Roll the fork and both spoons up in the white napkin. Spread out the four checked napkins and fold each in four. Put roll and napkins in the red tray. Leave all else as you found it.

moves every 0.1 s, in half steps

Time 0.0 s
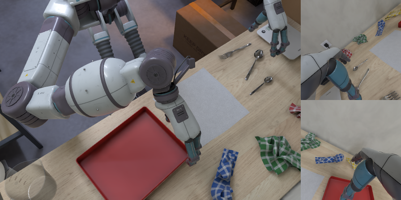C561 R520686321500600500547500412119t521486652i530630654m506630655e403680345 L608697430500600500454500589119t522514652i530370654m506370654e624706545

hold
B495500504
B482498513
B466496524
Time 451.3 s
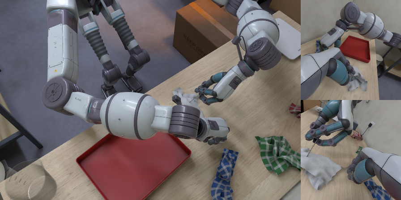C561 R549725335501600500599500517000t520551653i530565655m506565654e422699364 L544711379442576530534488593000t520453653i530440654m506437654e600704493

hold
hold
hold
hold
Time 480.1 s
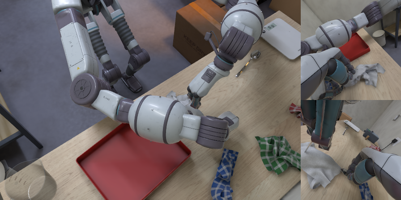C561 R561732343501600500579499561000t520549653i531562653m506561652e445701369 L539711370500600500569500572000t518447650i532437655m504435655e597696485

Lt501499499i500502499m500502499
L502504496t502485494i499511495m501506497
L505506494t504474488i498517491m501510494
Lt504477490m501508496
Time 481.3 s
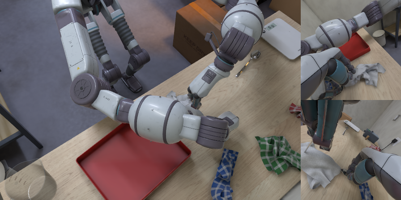C561 R561732343501600500579499561000t520549653i531562653m506561652e445701369 L539712369500600500569500572000t518448650i534436656m504435655e597696485

Lt500498499i499503499m500501499
Lt503483494i498512495m501506496
Lt505472488i496520490m501510494
hold
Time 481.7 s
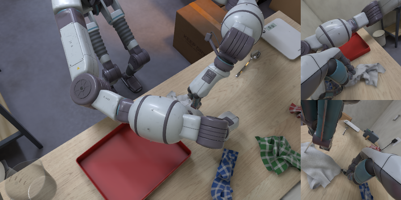C561 R561732343501600500579499561000t520549653i531562653m506561652e445701369 L539712369500600500569500572000t517444648i530440654m505436654e597696485

Lt504484494i502511495m501507497
Lt506492497i506507498m501504499
Lt504499500i506502500m501502500
Lt501507501i500494502m501500500
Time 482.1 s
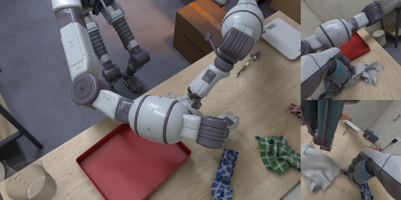C561 R561732343501600500579499561000t520549653i531562653m506562652e445701369 L539712369500600500569500572000t518443648i534440654m504435655e597696485

Lt500508502i500494502m501499500
Lm500499500
Lt500503501i499500500m499500500
Lt502487496i498510496m500505498
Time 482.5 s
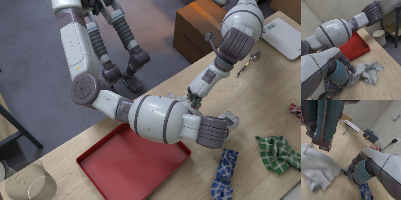C561 R561732343501600500579499561000t520549653i531562653m506561652e445701369 L539712369500600500569500572000t518451650i533435655m504435655e597696485

Lt504475490i497518491m501509495
Lt505474489i497518491m502509495
Lt503485494i496508496m502506497
Lt502496498i499501499m502504498
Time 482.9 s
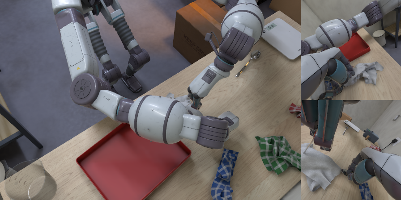C561 R561732343501600500579499561000t520549653i531562653m506562652e445701369 L539711369500600500569500572000t516440647i528443652m504435654e597696485

Lt503502500i504498501m501503499
Lt500510503i502493504m500500501
Lt499512503i501492504
Li502493503m500499501
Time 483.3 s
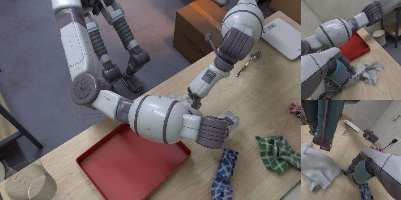C561 R561732343501600500579499561000t520549653i531562653m506561652e445701369 L539711369500600500569500572000t517442647i532441654m504436655e597696485

Li502493502
Lt500503501i501497501
Lt502487496i499507497m501505497
Lt504475490i498515492m501509494
